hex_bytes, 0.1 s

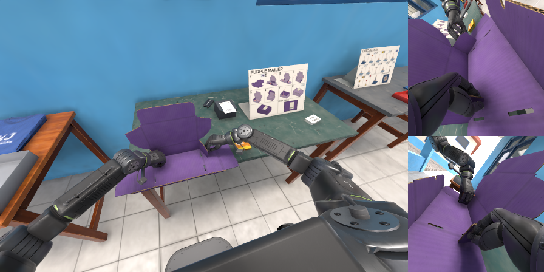R 22 553 407, -41 91 -4, -90 -40 14, 0, tips 10 40 102, 20 39 104, 2 42 106, -11 41 102, -23 44 92. L -213 579 343, -17 96 21, -78 0 -63, 0, tips 13 -32 104, 17 -42 104, 3 -42 105, -10 -44 101, -23 -42 92. Base. Camera 1374, 0 74 68, 100 0 0

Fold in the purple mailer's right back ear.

85288184080A74F8A6FF1800800800800800800800800800800800800800800800800800800800800800FFF800800800800800800800800800800800800800800800800800800
